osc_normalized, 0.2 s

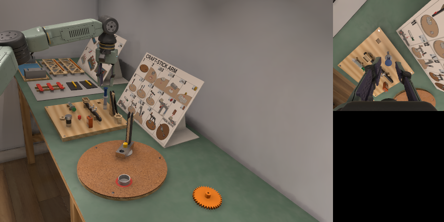R 813 179 136, 0 0 -100, 56 -83 0, 36. Base. Camera 82 -665 560, 74 51 -44, 61 -78 13

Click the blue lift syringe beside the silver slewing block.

[0.000, 0.001, -0.051, 0.000, 0.000, 0.000, 0.49, 0.000, 0.000, 0.000]
